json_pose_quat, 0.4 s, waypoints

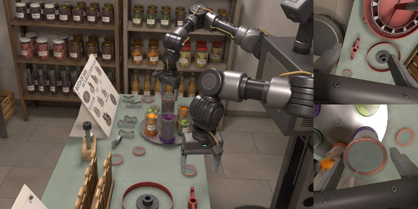R 492 -354 150, 0 0 -100, 61 -79 0, 87. L 503 389 299, 0 0 -100, 100 -1 0, 87. Base. Camera 741 1193 993, -11 -86 -50, -99 10 4
{"right": {"position": [0.492, -0.354, 0.150], "rotation": [0.000, -0.947, -0.323, 0.000], "gripper": 0.087}, "left": {"position": [0.503, 0.389, 0.299], "rotation": [0.001, -0.711, -0.703, 0.002], "gripper": 0.087}, "base": [0.000, 0.000, 0.000]}

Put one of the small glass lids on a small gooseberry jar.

{"right": {"position": [0.499, -0.368, 0.176], "rotation": [0.000, -0.946, -0.323, 0.000]}, "left": {"rotation": [-0.001, -0.709, -0.705, 0.002], "gripper": 0.088}}
